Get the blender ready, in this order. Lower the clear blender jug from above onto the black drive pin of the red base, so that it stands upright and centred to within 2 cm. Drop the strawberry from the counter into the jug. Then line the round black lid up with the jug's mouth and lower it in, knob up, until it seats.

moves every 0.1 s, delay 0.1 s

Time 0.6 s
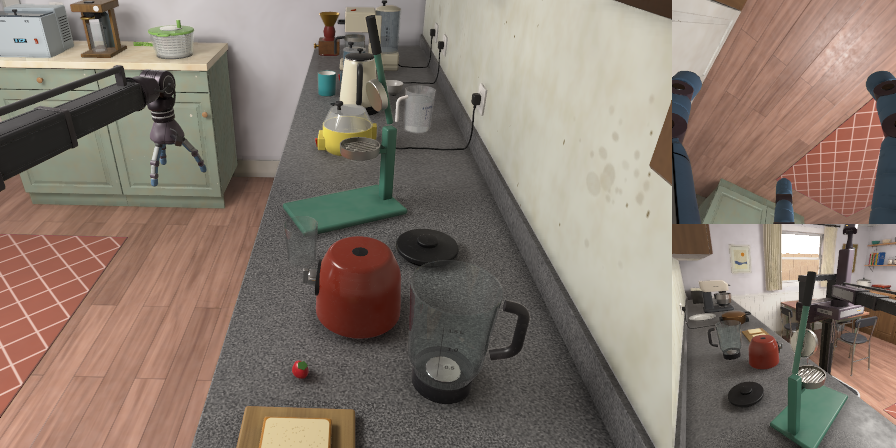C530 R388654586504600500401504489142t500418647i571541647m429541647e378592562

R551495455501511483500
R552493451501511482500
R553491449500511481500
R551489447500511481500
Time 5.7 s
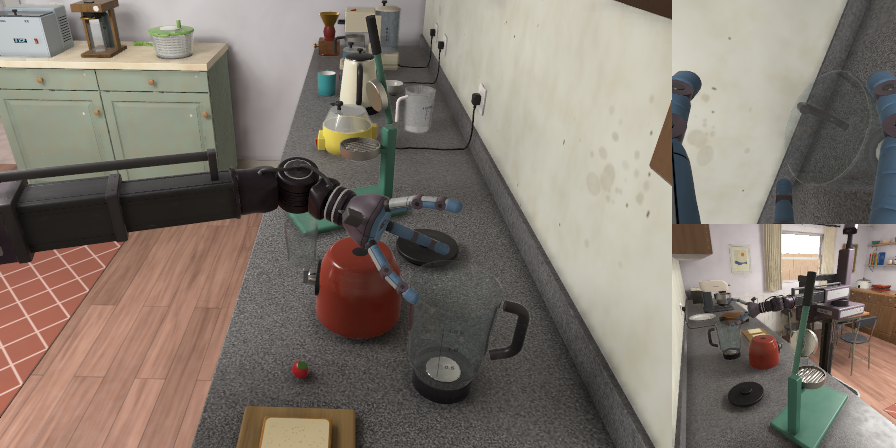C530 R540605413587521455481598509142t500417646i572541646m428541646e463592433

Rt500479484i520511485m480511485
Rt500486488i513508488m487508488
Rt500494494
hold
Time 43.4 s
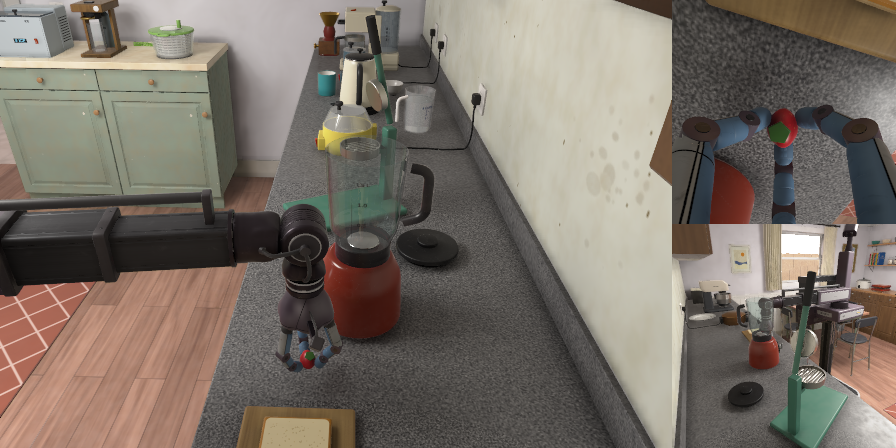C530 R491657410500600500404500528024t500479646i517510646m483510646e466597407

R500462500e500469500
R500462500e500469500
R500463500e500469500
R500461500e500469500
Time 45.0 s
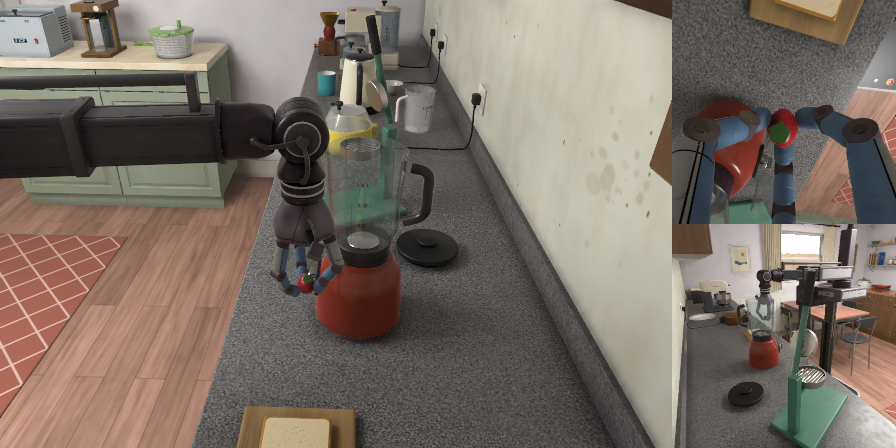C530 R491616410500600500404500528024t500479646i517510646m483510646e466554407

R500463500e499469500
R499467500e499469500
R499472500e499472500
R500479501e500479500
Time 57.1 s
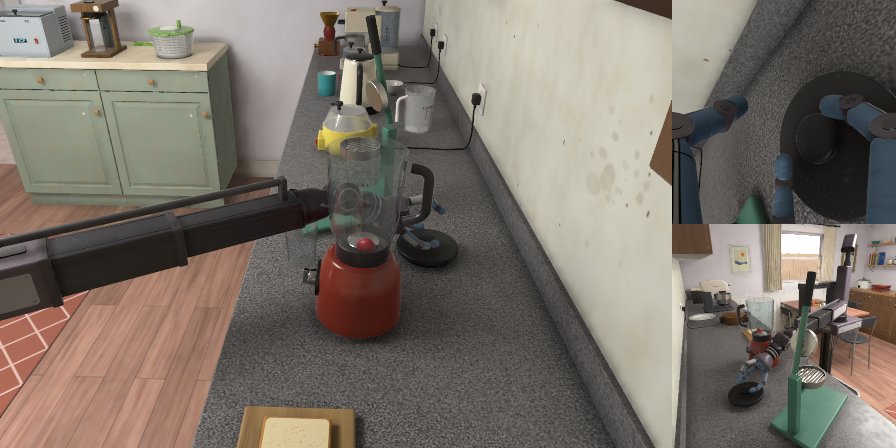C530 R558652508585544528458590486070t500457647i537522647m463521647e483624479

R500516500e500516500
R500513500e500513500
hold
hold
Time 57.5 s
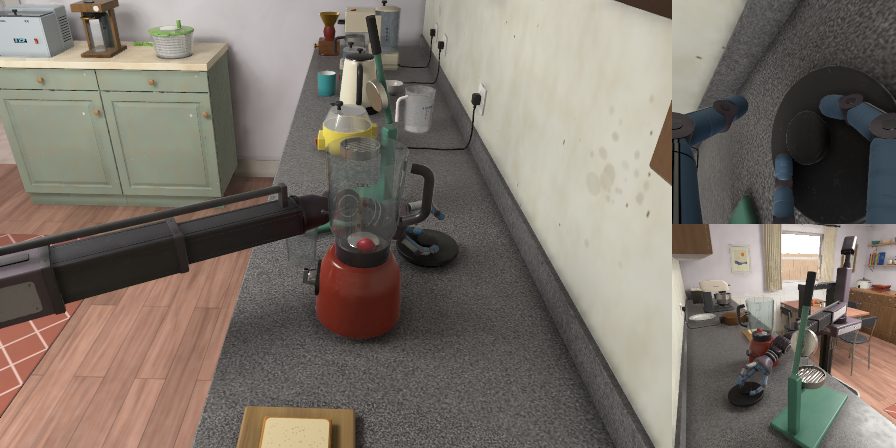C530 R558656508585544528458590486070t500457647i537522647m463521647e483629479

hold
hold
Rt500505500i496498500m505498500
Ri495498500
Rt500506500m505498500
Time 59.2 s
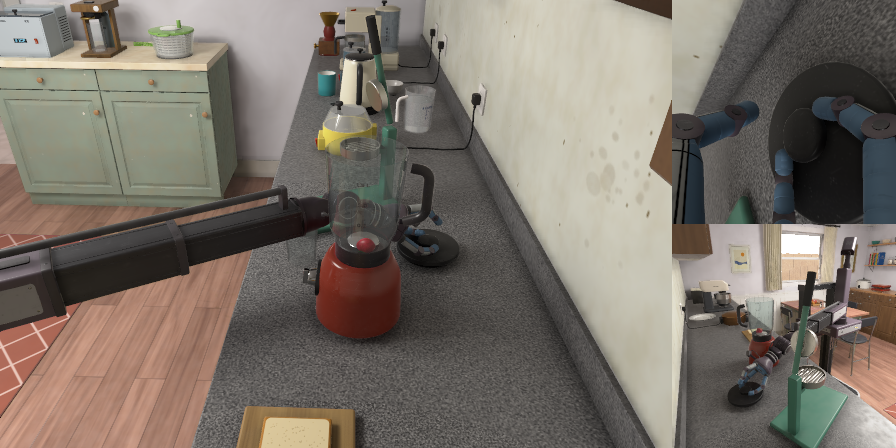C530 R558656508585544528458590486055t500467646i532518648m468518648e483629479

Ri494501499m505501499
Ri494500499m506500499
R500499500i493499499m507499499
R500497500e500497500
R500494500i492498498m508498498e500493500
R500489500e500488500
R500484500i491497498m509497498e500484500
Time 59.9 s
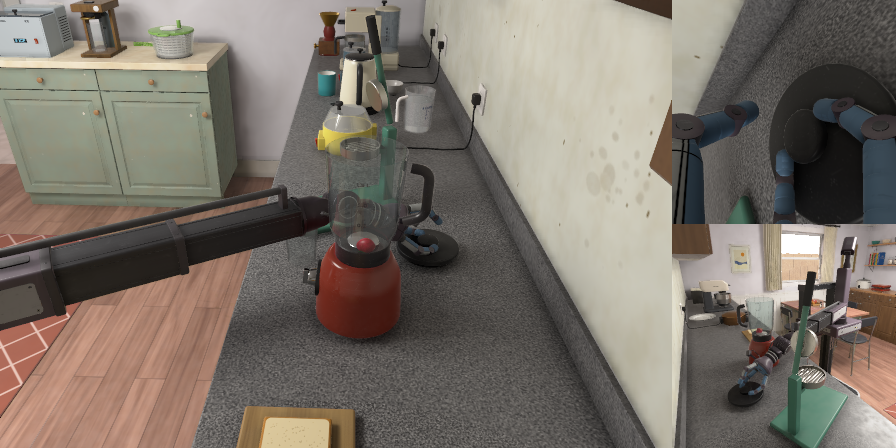C530 R558656508585544528458590486055t500467646i531519647m469519647e483628479

R500479500i491497498e500479500
R500474500m510497497e500475500
R500470500i490496497m510496497e499472499
R500466500m511496497e499470499
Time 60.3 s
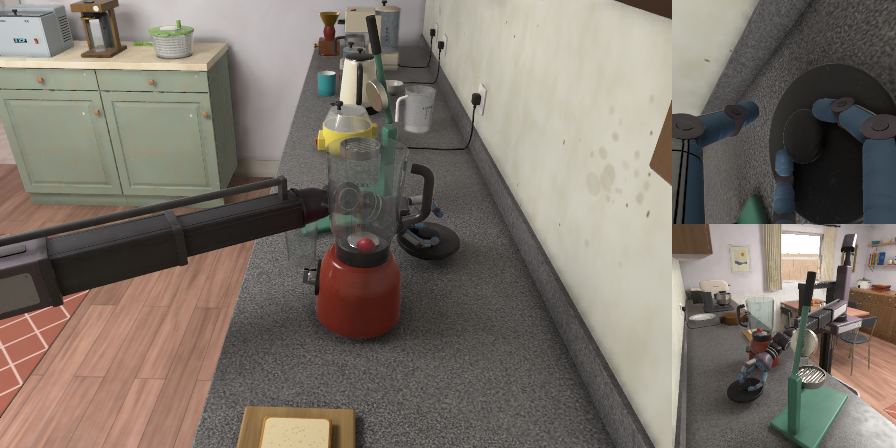C530 R558650508585544528458590486054t500467646i531519647m469519647e483623479

R500462500i489496497e498469499
R500462500m511497497e498469499
R499463500i489497497m512497497e498469499
R499465500i488497497m512496497e499469500
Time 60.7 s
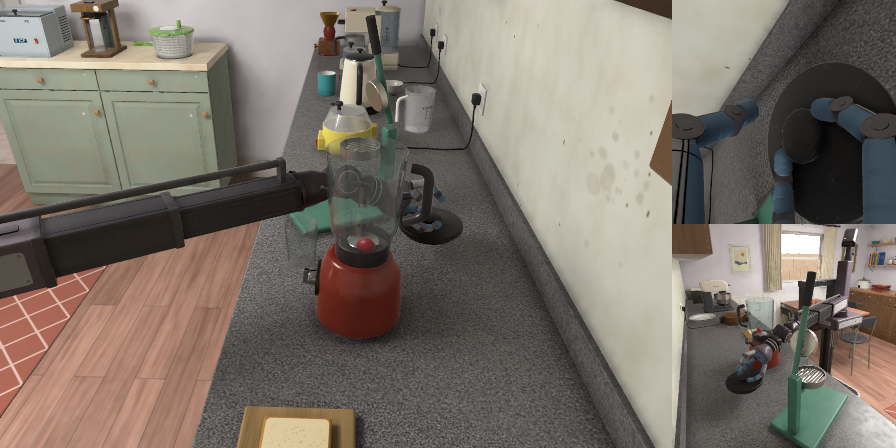C530 R558640508586543528459590486053t500467646i531517647m469517647e483613479

R499465500m513496497e499469500
R500466500e500469500
R500466500i487497497e500469500
R500466500m514497497e500469500
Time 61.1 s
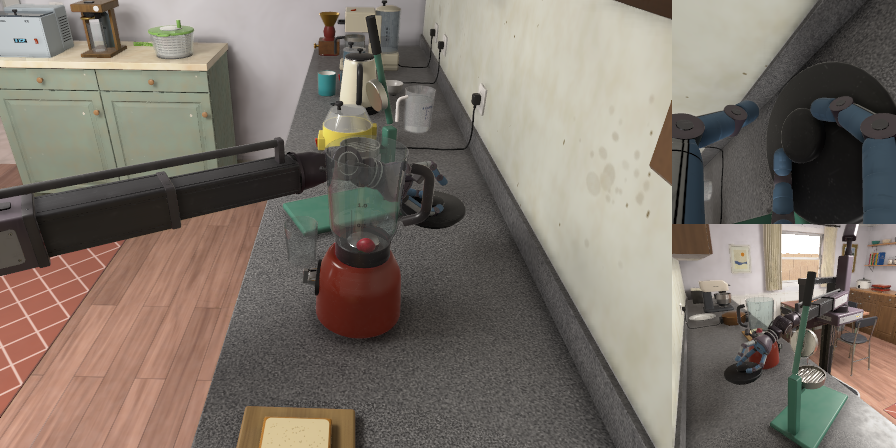C530 R558629508586543528460591487053t500467646i531517647m469516647e483603479

R500466500i486497496m514498497e500469500
R500466500e500469500
R500465500i485496496m515498496e500469500
R500465500e500469500
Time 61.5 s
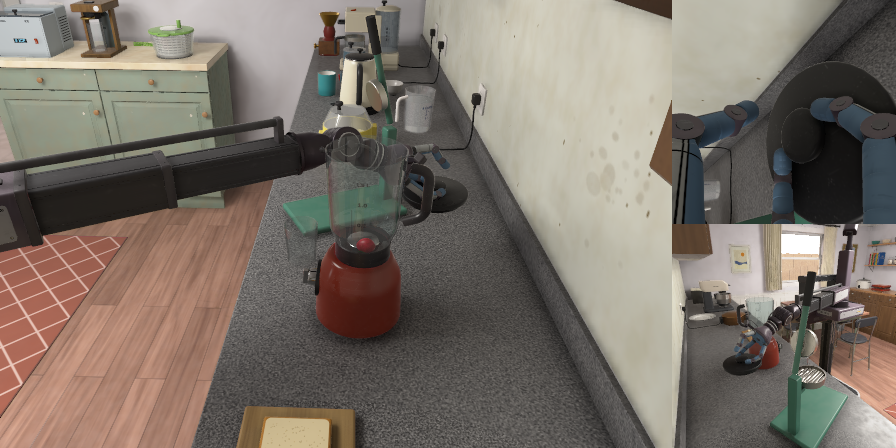C530 R558620508586543528460590487052t500467646i531517647m469516647e483593479

R500465500e499469499
R500466500i484497496m516498496e500469500
R500466500e500469500
R500466500m517498496e500469500
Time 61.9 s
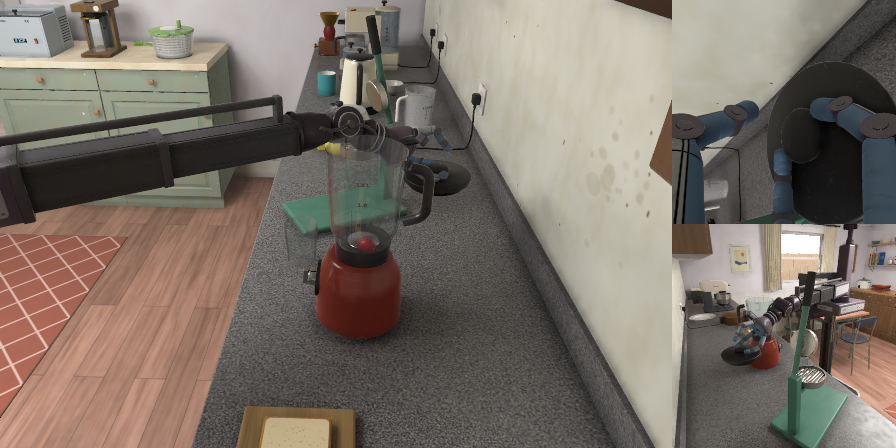C530 R558609508586542528460591487052t500467646i531516647m469516647e483583479

R499466500i483497496e500469500
R499466500m517498495e500469500
R499465500m518498495e499469499
R500465500i482497495e500469500
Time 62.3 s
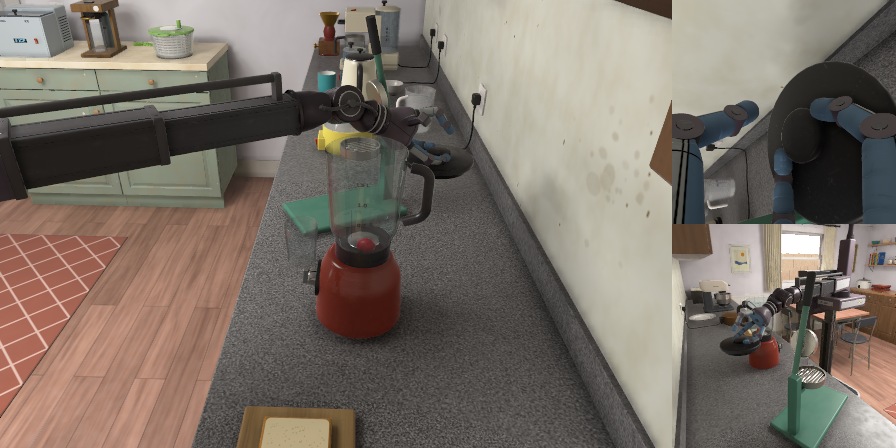C530 R558598508586543528460590487052t500467646i531516647m469517647e483571479

R500466500m518497495e500469500
R500466500e500469500
R500466500i481497495m519497494e500469500
R500465500e500469500
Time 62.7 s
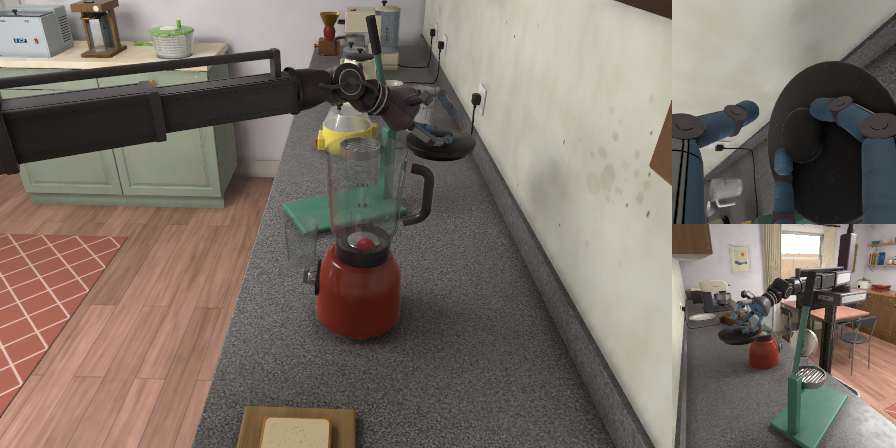C530 R558590508586543528460590487052t500467646i531517647m470517647e483563479

R500465500e500469500
R500466500i480497494e500469500
R500466500m520497494e500469500
R500467500i479497494e500469500
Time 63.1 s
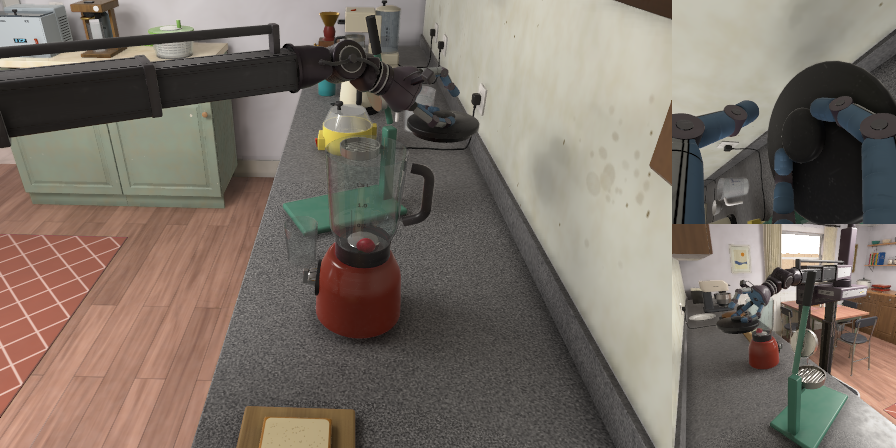C530 R558579508586542528460591487052t500467646i531517647m470517647e483553479

R500469500e501469500
R499472500e501469500
R499476500m521496493e501474500
R499482500i478497493e501480500
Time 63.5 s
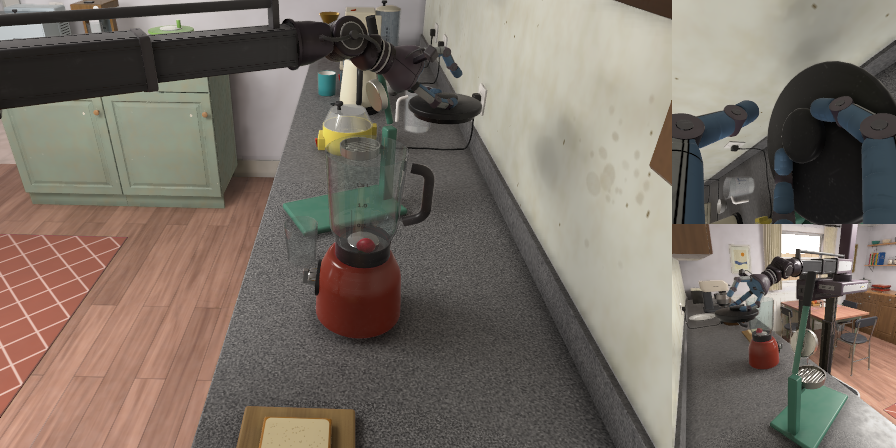C530 R558569508586544528459590486052t500467646i531517647m470517647e483541479

R500487500e501487500
hold
Ri477496493m522496493
hold
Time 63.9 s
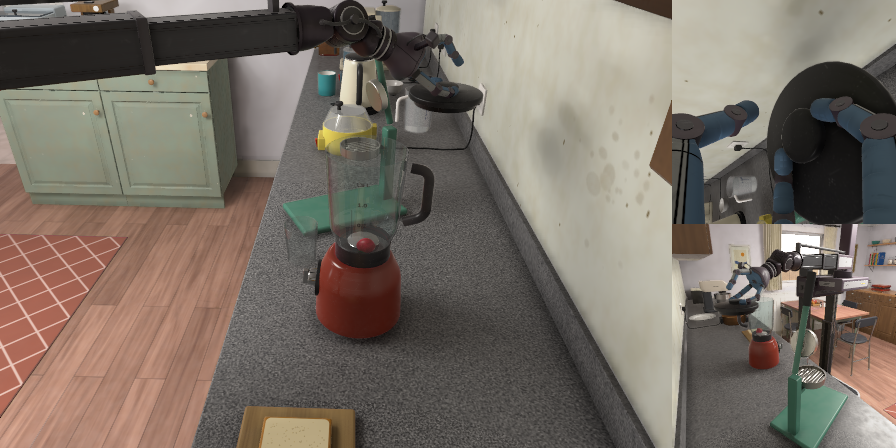C530 R558565508585544528458590486052t500467646i530517647m470517647e483538479

hold
R495500495m522496492
R490500488500501500500i476496492m523496492
R483500478
R477499469500502500500
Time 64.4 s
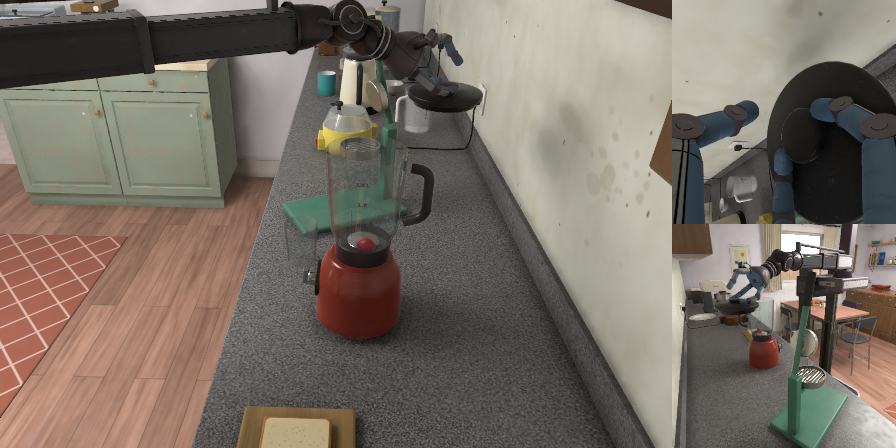C530 R556565506585544527458590486052t500467646i530517647m470517647e481538477

R470499460500503500500i475496492m523496492
R465499453500504500500
R461500448500505500500m524496492
R459500446500505500500i474496491
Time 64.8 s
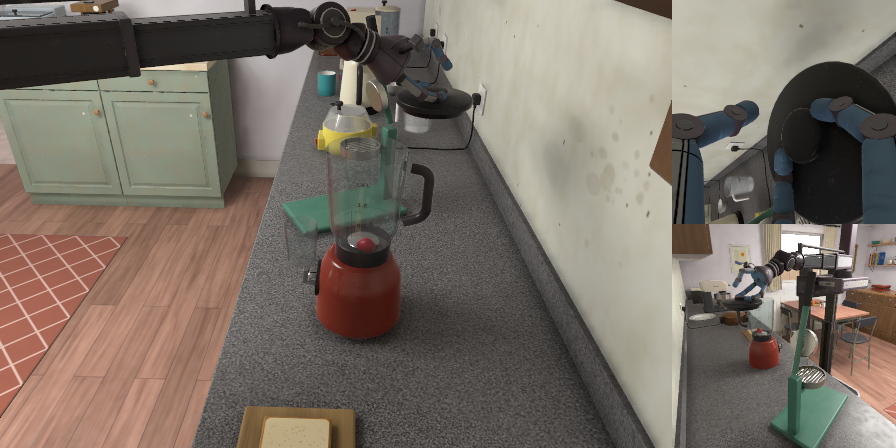C530 R549565496586544525458590487052t500467646i530517647m470517647e473538469

R458500445500505500500
R459500445500504500500
R459500446500504500500m525496491
R459500447500504500500i473496491
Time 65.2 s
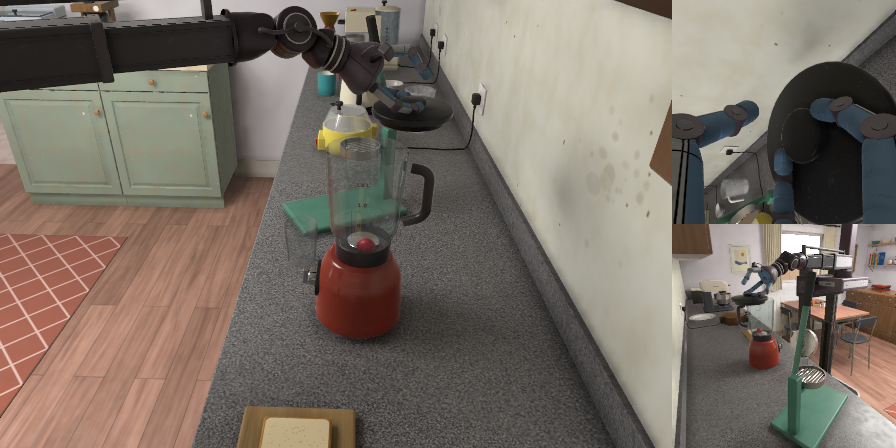C530 R534565477587544521457590490052t500467646i530517647m470517647e456538452

R461500450500504500500
R465500454500504500500
R470500461500504500500i473495490
R475500467i472495490m526496491
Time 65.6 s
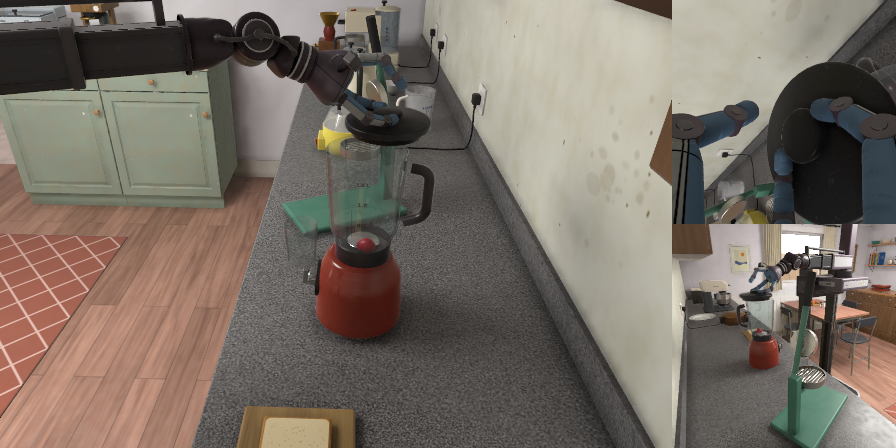C530 R524565463588544518457590492052t500467646i530517647m470517647e446538442

R481500475
R485500481500502500500
R491500488
Rm527496490
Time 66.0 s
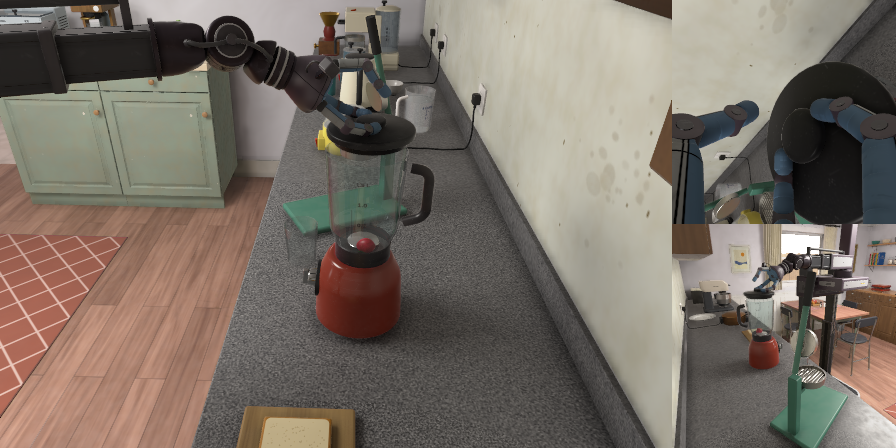C530 R516565453589544515457590493052t500467646i530517647m470517647e438538435

Ri471495489
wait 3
Ri470495489m528495490
R500501500
R500502500
R500503500
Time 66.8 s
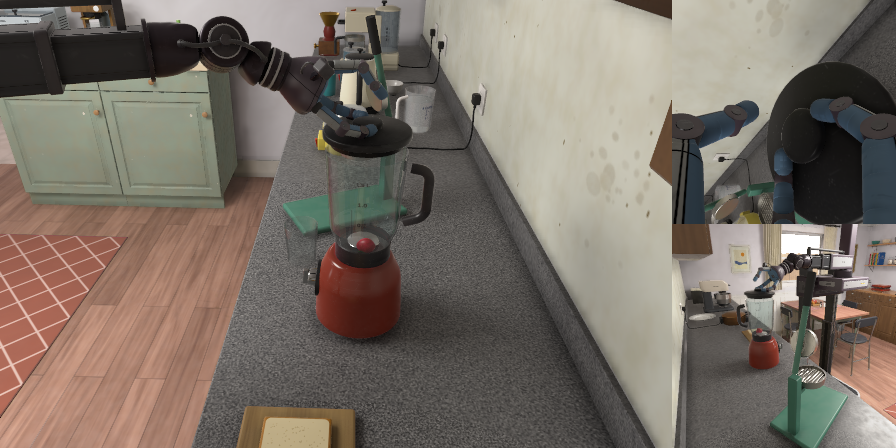C530 R516565452589544514457590493052t500467646i530517647m470517647e438538434

R500503500m529495489
R500504500i469494488
R500504500
R500505500
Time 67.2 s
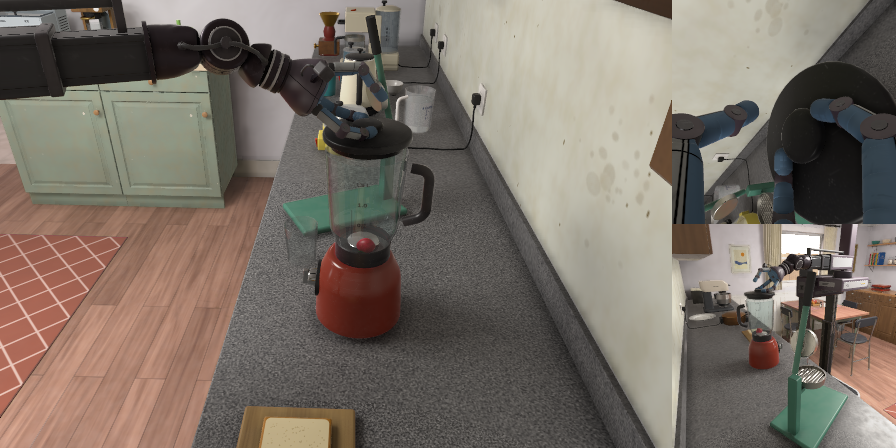C530 R516566452589544514457590493052t500467646i530517647m470517647e438539434

R499505500
R499506500m530495489
R499506500i468494488
R500506500
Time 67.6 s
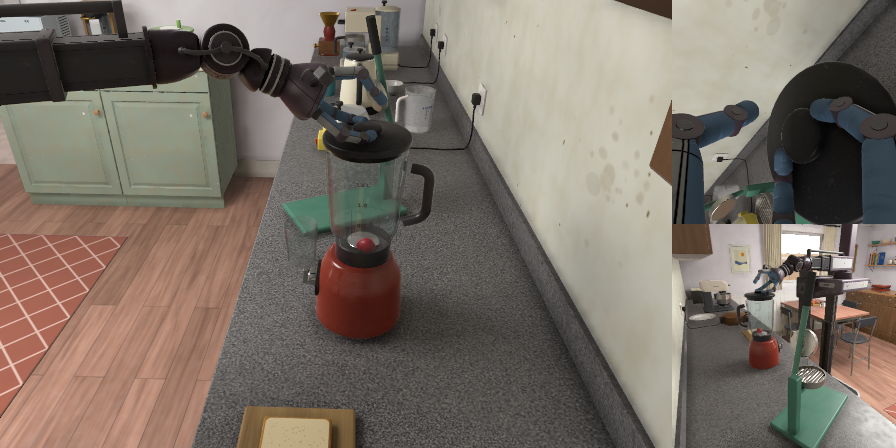C530 R516567452589544514457590493052t500467646i530517647m470517647e437540434

R500507500m530495488
R500507500
R500507500i468494487m531495488
R500507500i467494487
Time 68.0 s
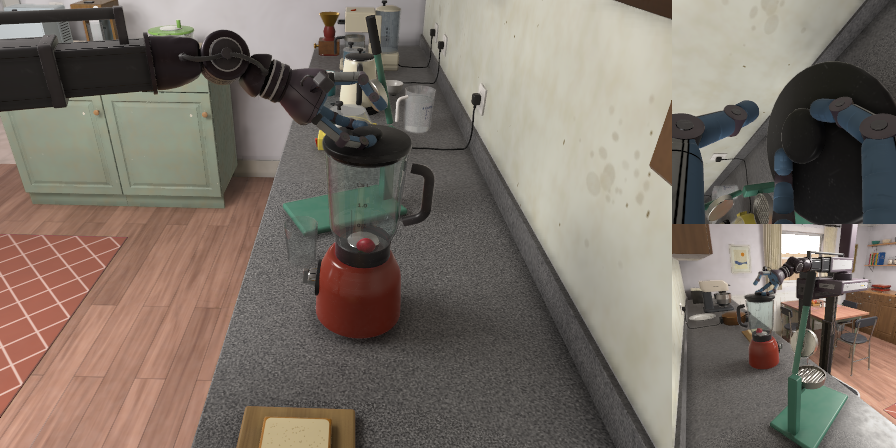C530 R516570452589544514457590493052t500467646i530516647m470516647e437543434

R500508500
R501509501m532498488
R501509501i467498487
R501508501i467499488
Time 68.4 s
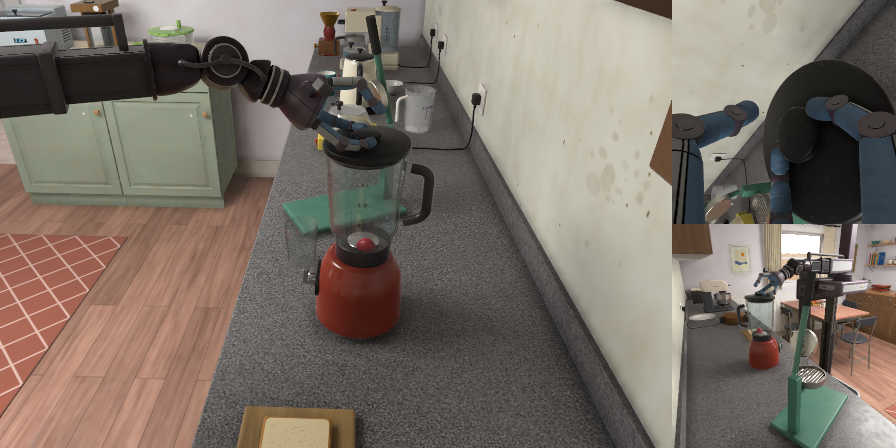C530 R515571452589544514457590493049t500467646i530512646m470512646e437545434

R501500501i468500488e500499500
Rm532502489
Ri468502488
Ri468502488m532503489
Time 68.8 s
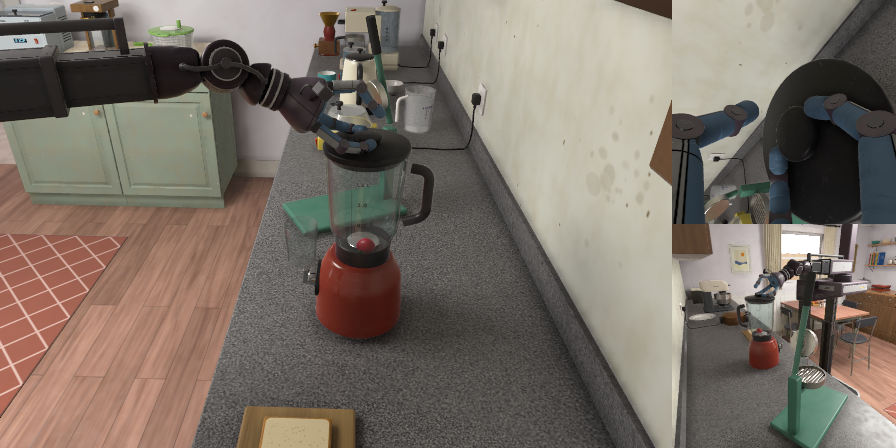C530 R515572452589544514456590493049t500467646i530511646m470511646e437545434

Ri467503488m532503489
Rt500498500i469504489m531505489
R501498500500500498500t500492500i473508491m526509491
R501495500500500497500t500487500i479512493m520513493
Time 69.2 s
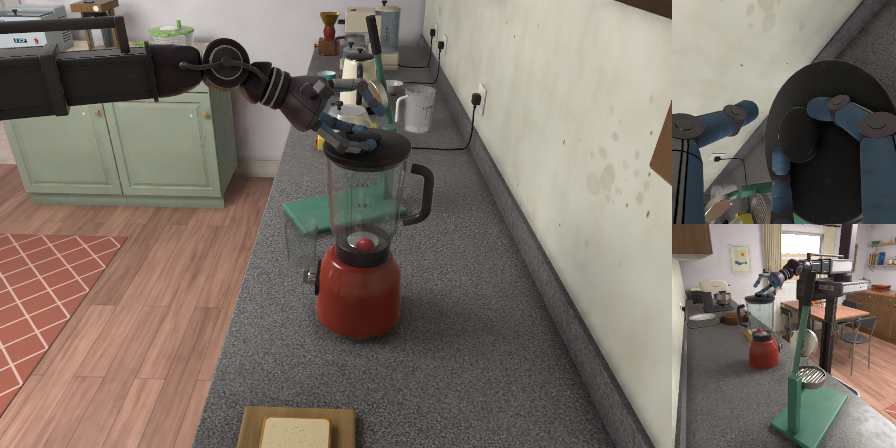C530 R516572452589544515457590493051t500466646i530514646m470514646e437545434

R502495500501500497500t500488500i482514493m517514493
R502495500501500497500t500492500i484513494m515514494
R501496500i486511495m513512495
R500497500i488511496m512511496
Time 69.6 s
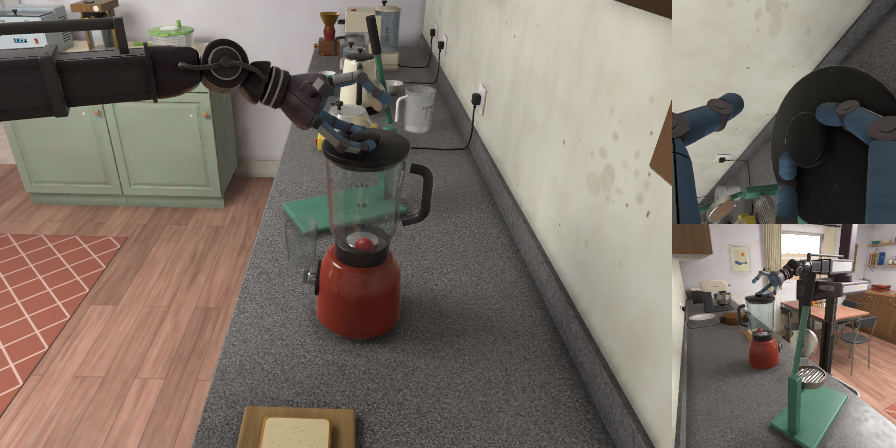C530 R516570452590540515461592494068t500452646i530524645m469524645e437545434

R500498500500500499500i489511497m511510497
Ri491510498m509508499
Ri493509499m507506499
Ri495507499m505505500
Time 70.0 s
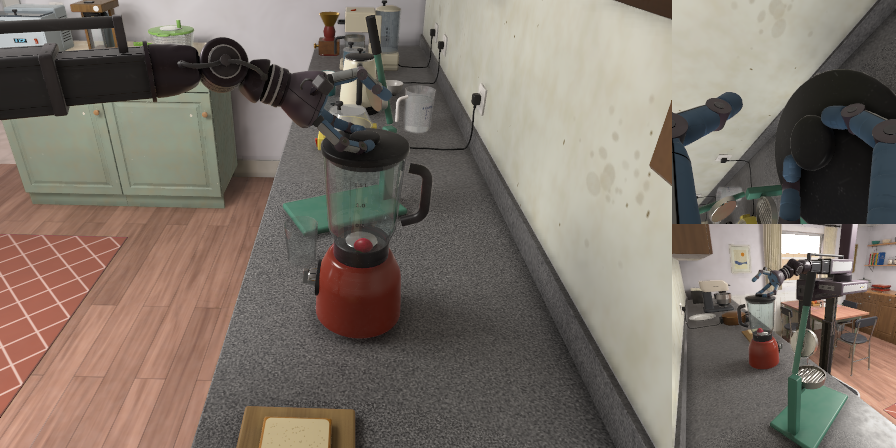C530 R516569452591539515461592494072t500452646i530528645m468528645e437545434

Ri497507500m504505500
Ri499507500m502504500
Ri500506501m501504501
Ri502506501m499504501
R501500500i504506501m498503501
Ri506506501m496503501
Ri507505501m495503501
Ri508505501m494502501
Ri509505501m493502501
Ri509504500m493502500
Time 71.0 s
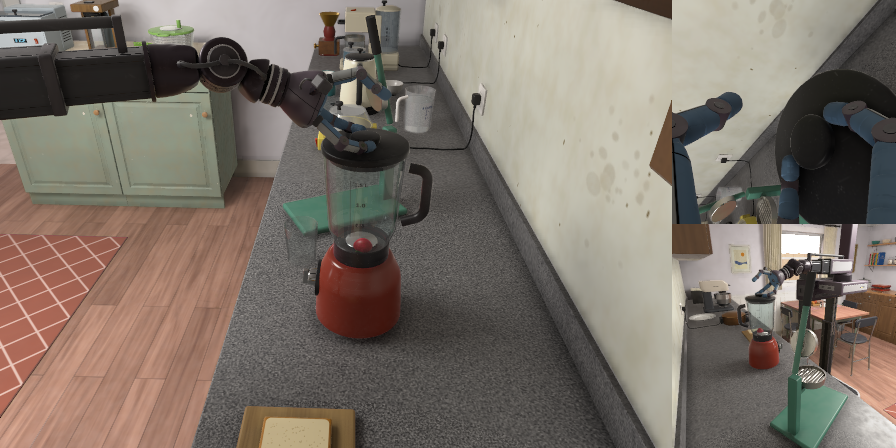C530 R516569452591539515462592494075t500452646i534528646m465528647e437545434

R500500500i509504500m495503500
Ri508503500m496502500
Ri507501500m496501500
Ri506500500m496500500
